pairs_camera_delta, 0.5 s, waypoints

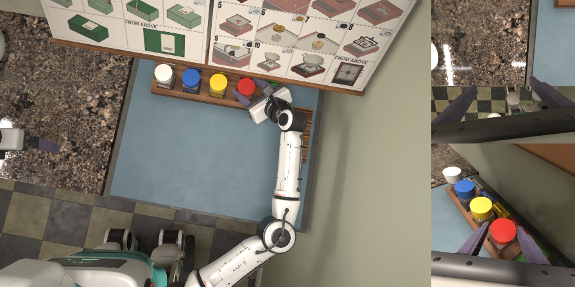R 100 -185 1066, -41 -48 77, 83 -55 10, 69. L -506 12 884, -1 15 99, 100 2 0, 128. Base. Camera 1158, 1 -15 -99

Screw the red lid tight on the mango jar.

R: position x=-1 y=+0 z=+0 rotation rx=+0.4 ry=-0.4 rz=-5.5 | L: position x=+0 y=+0 z=+0 | base forward=+0 left=+0 turn_left=+0.0
